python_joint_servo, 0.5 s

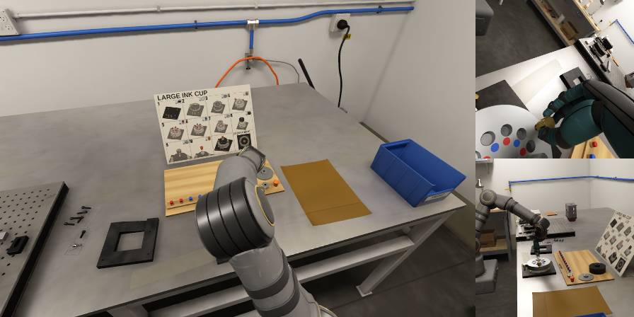R joints 134 -33 121 108 62 83 -136, 417 82 84, 0 0 -100, -15 99 0, 13, tips 12 24 105, 20 50 106, 5 51 105. Torso joints 579. Base. Camera 21 136 661, 73 -21 -65, -27 -96 0
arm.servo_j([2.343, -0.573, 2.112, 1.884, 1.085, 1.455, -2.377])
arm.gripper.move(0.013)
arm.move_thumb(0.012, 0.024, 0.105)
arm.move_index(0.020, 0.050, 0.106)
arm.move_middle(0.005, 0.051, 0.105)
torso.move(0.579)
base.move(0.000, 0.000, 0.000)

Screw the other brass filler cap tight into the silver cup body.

arm.servo_j([2.346, -0.589, 2.125, 1.902, 1.113, 1.432, -2.389])
arm.gripper.move(0.000)
arm.move_thumb(0.013, 0.030, 0.103)
arm.move_index(0.020, 0.048, 0.105)
arm.move_middle(0.005, 0.048, 0.104)
